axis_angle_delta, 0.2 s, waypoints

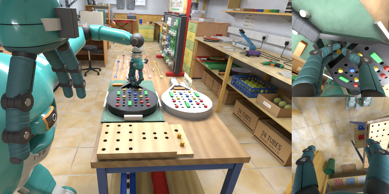R 353 -262 309, 0 0 -100, 0 100 0, 126, tips 0 -75 146, 12 74 147, -12 74 147. L 407 478 58, -1 1 -100, 71 -71 -1, 1, tips 0 10 144, 12 -7 145, -12 -9 146. Base. Camera 485 -477 445, -2 90 -44, 100 4 4

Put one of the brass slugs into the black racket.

right position: 0.0 0.0 0.0
left position: 0.0 -0.1 0.0; gripper: 0.0; thumb: 0.0 -1.1 -0.5; index: 0.0 0.7 -0.3; middle: 0.0 1.1 -0.4
base: 0.0 0.0 0.0
